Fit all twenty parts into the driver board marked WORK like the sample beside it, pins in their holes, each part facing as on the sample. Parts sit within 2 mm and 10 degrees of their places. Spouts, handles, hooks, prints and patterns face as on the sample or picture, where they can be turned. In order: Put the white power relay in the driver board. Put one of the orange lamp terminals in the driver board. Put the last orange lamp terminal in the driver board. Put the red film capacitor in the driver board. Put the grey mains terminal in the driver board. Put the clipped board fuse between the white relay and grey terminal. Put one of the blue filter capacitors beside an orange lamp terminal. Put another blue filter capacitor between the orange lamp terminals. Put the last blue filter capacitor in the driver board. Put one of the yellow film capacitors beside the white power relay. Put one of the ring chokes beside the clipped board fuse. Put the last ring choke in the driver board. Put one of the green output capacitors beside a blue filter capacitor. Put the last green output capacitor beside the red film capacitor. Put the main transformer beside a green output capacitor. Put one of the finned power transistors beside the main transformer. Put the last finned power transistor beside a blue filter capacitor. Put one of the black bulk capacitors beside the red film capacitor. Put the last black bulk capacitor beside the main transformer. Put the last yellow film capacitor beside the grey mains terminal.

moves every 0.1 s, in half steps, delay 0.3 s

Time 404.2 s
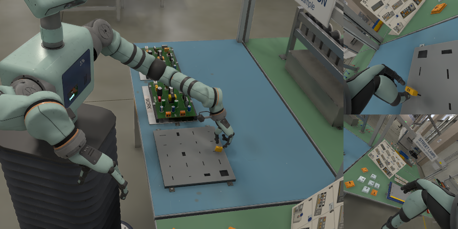C537 R472652391500600500596500473081t513490603i518589604m503590605e376611405 L562747538485599506412484545010t511476604i515445606m506463562e494699597

L487500500486574498500i499500500
L487500500489562498500
L491498502492536499500
L496496501497512500500
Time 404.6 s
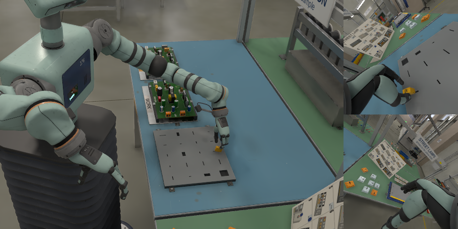C537 R472652391500600500596500473081t513490603i518589604m503590605e376611405 L560747538493600503455494589014t512479604i513442605m506463562e495697600

L498498501500502500500
L498498501
hold
hold
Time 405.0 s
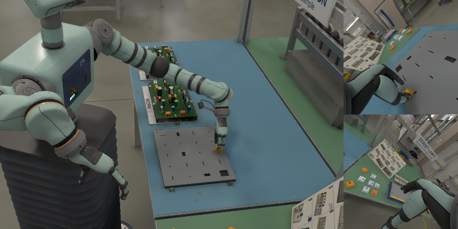C537 R472653391500600500596500473081t513490603i518589604m503590605e376611405 L558748537494600499483500598014t512479605i513442605m506463562e496697597

hold
hold
hold
hold
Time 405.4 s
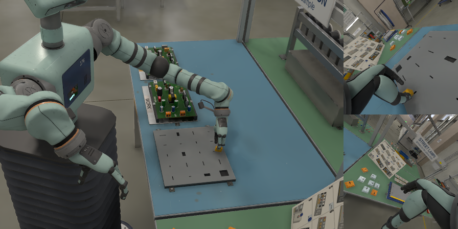C537 R472652391500600500596500473081t513490603i518589604m503590605e376611405 L558748537494600499483500599013t512479605i513442605m506463562e497697597

hold
hold
hold
hold
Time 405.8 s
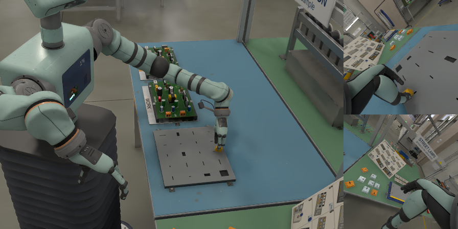C537 R472653391500600500596500473081t513490603i518589604m503590605e376611405 L558748537494600499483500599013t512479605i513442605m506463562e497697597

hold
hold
hold
L501508502500500503500
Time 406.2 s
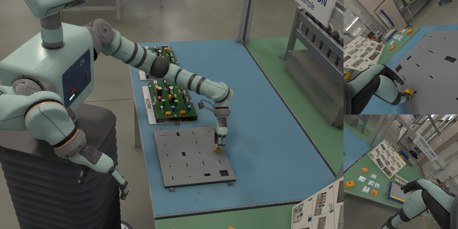C537 R472653391500600500596500473081t513490603i518589604m503590605e376611405 L558748537494600499483500598013t512479605i513442605m506463562e497697597

L503520500499500508500
L501522502
L498520501
L497514500
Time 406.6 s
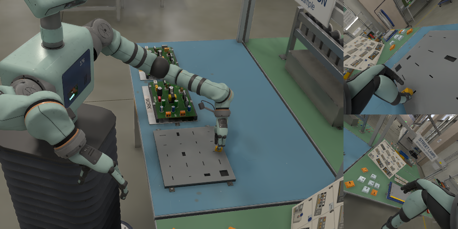C537 R472652391500600500596500473081t513490603i518589604m503590605e376611405 L558749537493600499483500599013t512479605i513442605m506463562e497697596

L496508501
L497504502
hold
hold
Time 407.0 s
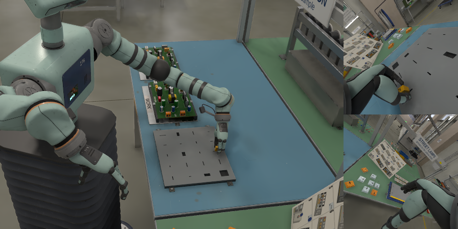C537 R472653391500600500596500473081t513490603i518589604m503590605e376611405 L558754537490600499483500598013t512479605i513442605m506463562e497698593

Lt500496500i500503500
Lt500494500i500505500
hold
L498496501t500494500i500505500
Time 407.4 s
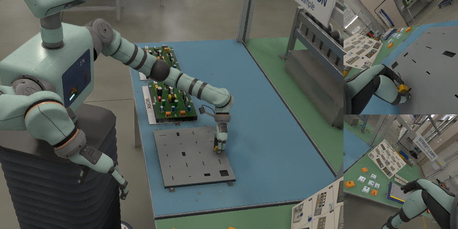C537 R472652391500600500596500473081t513490603i518589604m503590605e376611405 L558755537490600499483500599013t512479605i513442605m506463562e497698593

Lt500499499i500505500
Li501505500
Li501505500
Li501505500
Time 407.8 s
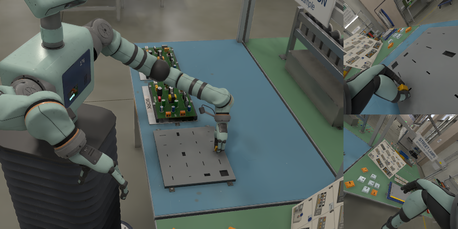C537 R472652391500600500596500473081t513490603i518589604m503590605e376611405 L558754537490600499483500598006t512474605i513448605m506463562e497698593

Lt501500500i501505500
Lt501492498i501508497
Lt503476491i504523488m500500498
Lt505463480i507533475m500500497
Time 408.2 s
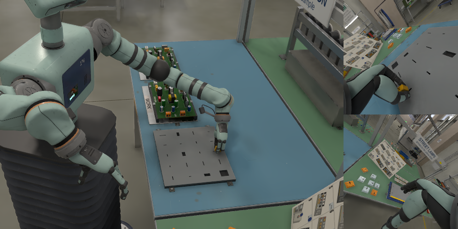C537 R472653391500600500596500473081t513490603i518589604m503590605e376611405 L558754537490600499483500599005t512475604i514452606m506463562e497698593

Lt506460477i508535473
Lt506463479i507532476m500500497
Lt507465482i507529480m500500497
L500496503t508462478i507532476
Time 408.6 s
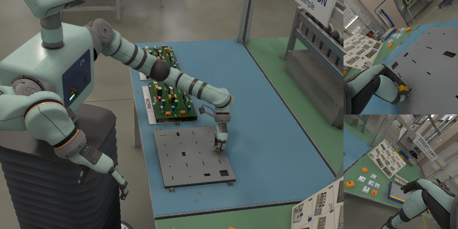C537 R472653391500600500596500473081t513490603i518589604m503590605e376611405 L558754537490600499483500599001t511473604i514456604m506463560e497698593

L501494502t509461477i508533475m500500497
L502494503t509461476
L502492503m500500498
L500490503m500500498
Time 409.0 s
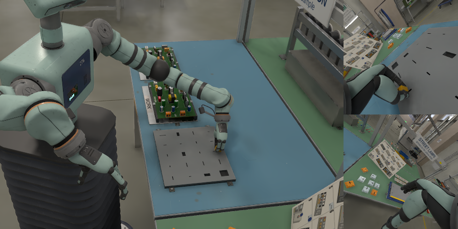C537 R472653391500600500596500473081t513490603i518589604m503590605e376611405 L558754537490600499483500598001t510473604i514456604m506463557e497698593

L501490502
L501488502
L500488503m500499498
L500488503
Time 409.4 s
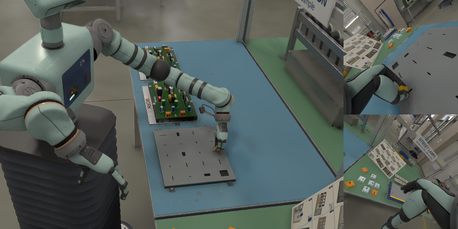C537 R472653391500600500596500473081t513490603i518589604m503590605e376611405 L558754537490600499483500598001t511473604i514456604m506463555e497698593

hold
hold
hold
L498490501500500500500t509463478i507531477
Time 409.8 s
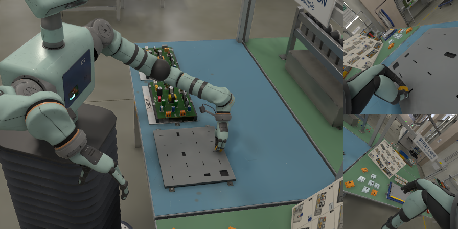C537 R472653391500600500596500473081t513490603i518589604m503590605e376611405 L559753537490600498483500598002t511473604i514456604m506462553e497698593

L500490503500500503500t508466481i506528481
Lt508468483i506526483
L498492501500500503500t508470485i505525485
L498492501501500504500t508471486i505524486
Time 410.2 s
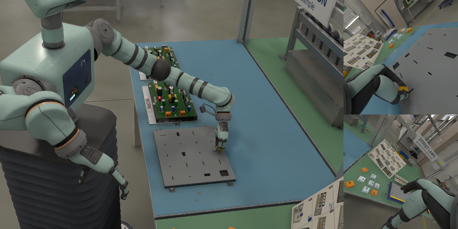C537 R472653391500600500596500473081t513490603i518589604m503590605e376611405 L559753537490599498483500598002t511473604i514456604m506462552e497697593

L498492501501500504500t508472487i505523487
L498492501500500503500
L498492501500500503500t507473488
L498492501500500503500i504522488
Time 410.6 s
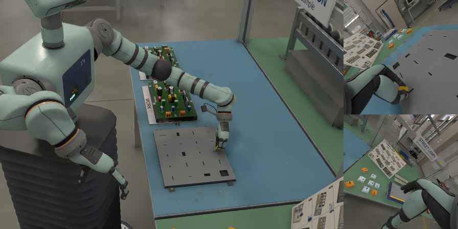C537 R472652391500600500596500473081t513490603i518589604m503590605e376611405 L559753537486599498483499598002t511473604i514455605m506462552e498697592

L500492503500500503500
L501492502500500503500
L498492501500500503500
L498492501500500503500
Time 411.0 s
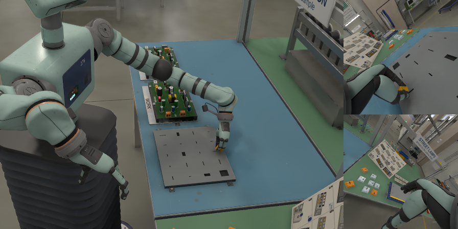C537 R472653391500600500596500473081t513490603i518589604m503590605e376611405 L559753537484599497483500598002t511473604i514455605m506462552e499696590

L498492501501500504500
L498492501501500504500
L498492501500500503500
L498492501500500503500
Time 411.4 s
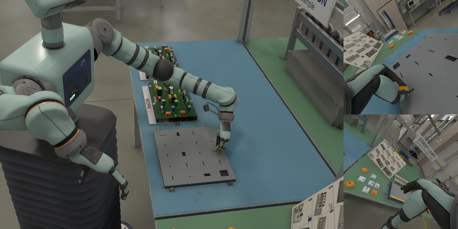C537 R472652391500600500596500473081t513490603i518589604m503590605e376611405 L559753537481598497483500599002t512473604i515455605m506462552e500695589

L498492501500500503500t507474488i503521488
L498490501500500503500
L500490500500500503500
L500490500501500504500
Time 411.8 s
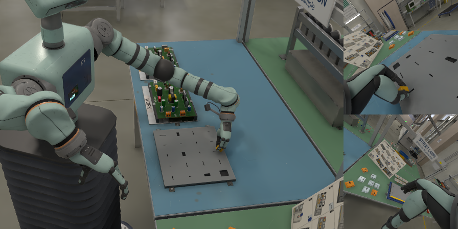C537 R472652391500600500596500473081t513490603i518589604m503590605e376611405 L560753537478598497483500599002t511473604i515455605m506462552e501694587

L498490501501500504500t507474488i503521489
L498492501500500503500
L500492500500500503500
hold
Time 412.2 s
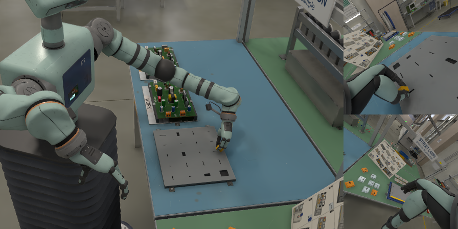C537 R472652391500600500596500473081t513490603i518589604m503590605e376611405 L560752537476597496483499599002t512473604i515455605m506462552e502693585

L498492501
L498492501500500500500
hold
hold
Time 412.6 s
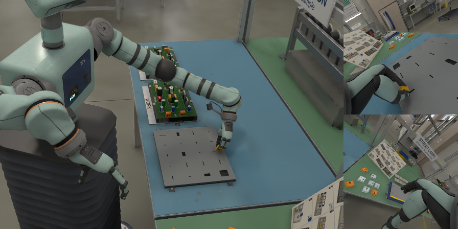C537 R472652391500600500596500473081t513490603i518589604m503590605e376611405 L560752537474596496483499599002t512473604i515455605m506462552e503692584

L498492501500500503500
L500492500499500506500
hold
L500490500501500504500t507473488
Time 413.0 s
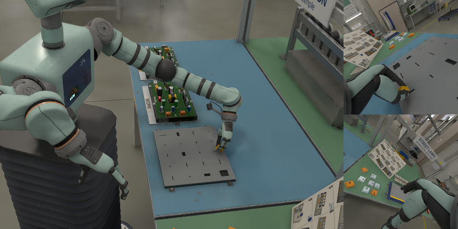C537 R472652391500600500596500473081t513490603i518589604m503590605e376611405 L560752538473596496483500599002t512473604i515455605m506462552e503692584

L501490502499500506500
L501492502499500506500
L501492502499500506500
L501492502501500504500
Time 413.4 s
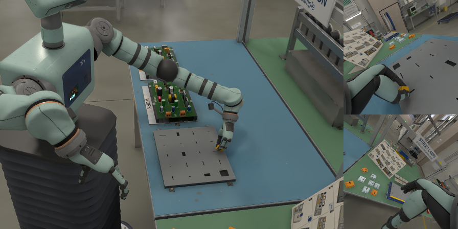C537 R472652391500600500596500473081t513490603i518589604m503590605e376611405 L560752538469595495483500599002t513473604i515455605m506462552e505690581

L498492501501500504500
L498490501501500504500e514468462
L497490502e511476472
L496490501501500502500e504492492
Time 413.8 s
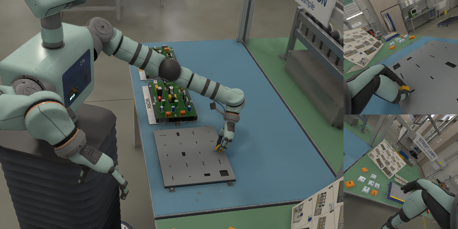C537 R472652391500600500596500473081t513490603i518589604m503590605e376611405 L560752538466594494483500599003t514474604i515455605m506462552e507686574

Le500498500
hold
hold
hold
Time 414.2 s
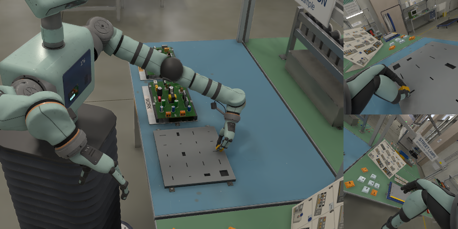C537 R472653391500600500596500473081t513490603i518589604m503590605e376611405 L560752538464593494483499599003t513474604i515455605m506462552e509682570

Lt506473488i504521489e497506510
hold
L496490501500500497500
Lt506473488
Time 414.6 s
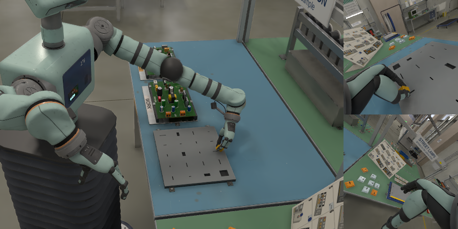C537 R472652391500600500596500473081t513490603i518589604m503590605e376611405 L560752538464593495483499599002t513473604i515455605m506462552e509683570

L497490502500500497500
L497490502500498497500
hold
L497492502500500497500
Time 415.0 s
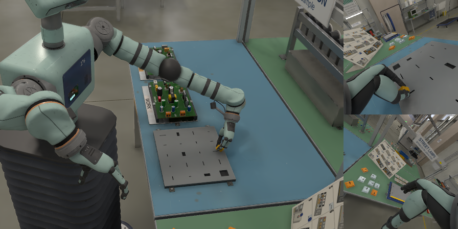C537 R472652391500600500596500473081t513490603i518589604m503590605e376611405 L560752538465593495484499599002t513473604i514455605m506462552e507686575

hold
L498492501500500497500
L498492501502500496500t506474488
hold
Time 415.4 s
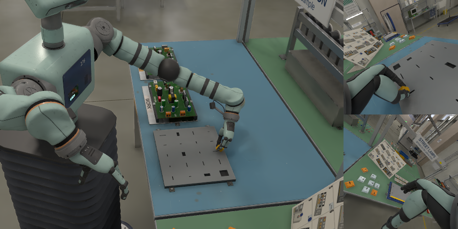C537 R472653391500600500596500473081t513490603i518589604m503590605e376611405 L560752538467594495483500599002t513473604i514455605m506462552e506688578

L498490501500500497500
hold
L498490501500500497500
hold
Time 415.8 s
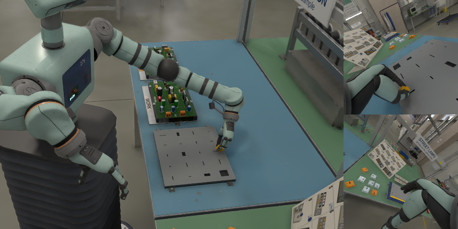C537 R472653391500600500596500473081t513490603i518589604m503590605e376611405 L560752538469595495483499599002t513473604i514455605m506462552e505689580

L498492501500500497500
L498492501500500497500
L498492501500498497500t505473488
L498492501502498496500
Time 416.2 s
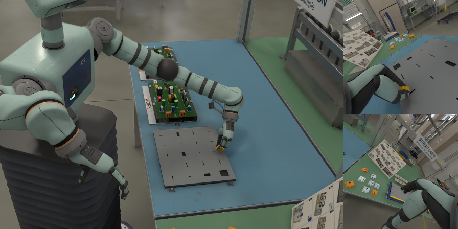C537 R472652391500600500596500473081t513490603i518589604m503590605e376611405 L560751538470595495483500599002t513473604i514455605m506462552e505690581

hold
L498492501500500497500
L498492501500500497500
L498492501500500497500
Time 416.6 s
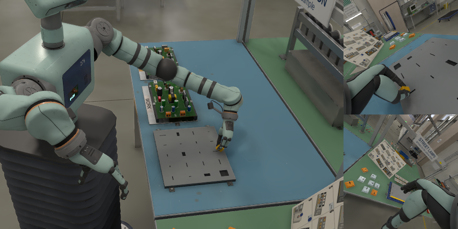C537 R472653391500600500596500473081t513490603i518589604m503590605e376611405 L560751538472596496483499598002t513473604i514455605m506462552e504691583

L498492501500500497500
L500492503500500497500i504521489
L500492503500500497500
L498490501500500497500
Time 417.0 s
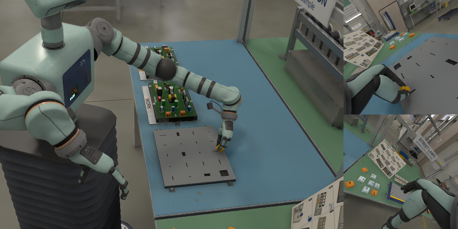C537 R472653391500600500596500473081t513490603i518589604m503590605e376611405 L560751538475597496483500599002t513473604i514455605m506462552e503692585

L500492500500500497500t504474488
L500492500500500497500
L498492501500500497500
L498492501502500496500
